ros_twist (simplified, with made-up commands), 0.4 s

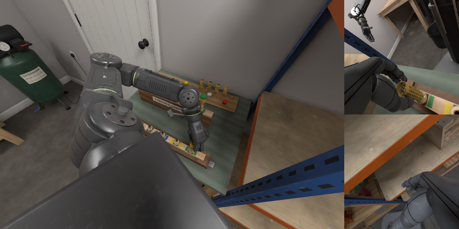R 263 -330 105, -14 87 -48, 76 -21 -62, 81, tips 13 -10 103, 18 89 104, 3 90 105, -11 90 102, -24 88 86. L 299 188 104, 0 0 -100, 22 98 0, 29, tips 12 -18 105, 20 -60 106, 5 -61 106, -8 -34 51, -18 -33 47. Base. Head 53 53. Camera 96 59 595, 36 49 -80, 80 -60 0

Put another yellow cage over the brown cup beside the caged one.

right_twist: {linear: {x: 0.000, y: 0.000, z: 0.000}, angular: {x: 0.00, y: 0.00, z: 0.00}}
right_gripper: {position: 0.081}
right_thumb: {thumb_x: 0.000, thumb_y: 0.000, thumb_z: 0.000}
right_index: {index_x: 0.000, index_y: 0.000, index_z: 0.000}
right_middle: {middle_x: 0.000, middle_y: 0.000, middle_z: 0.000}
right_ring: {ring_x: 0.000, ring_y: 0.000, ring_z: 0.000}
right_little: {little_x: 0.000, little_y: 0.000, little_z: 0.000}
left_twist: {linear: {x: 0.036, y: 0.013, z: 0.109}, angular: {x: 0.00, y: 0.00, z: 0.21}}
left_gripper: {position: 0.032}
left_thumb: {thumb_x: 0.000, thumb_y: 0.004, thumb_z: 0.000}
left_index: {index_x: 0.001, index_y: -0.005, index_z: 0.000}
left_middle: {middle_x: 0.000, middle_y: 0.000, middle_z: 0.000}
left_ring: {ring_x: 0.000, ring_y: -0.002, ring_z: 0.008}
left_little: {little_x: 0.001, little_y: 0.001, little_z: 0.003}
cmd_vel: {linear: {x: 0.000, y: 0.000}, angular: {z: 0.000}}
head: {pan: 0.00, tilt: 0.00}
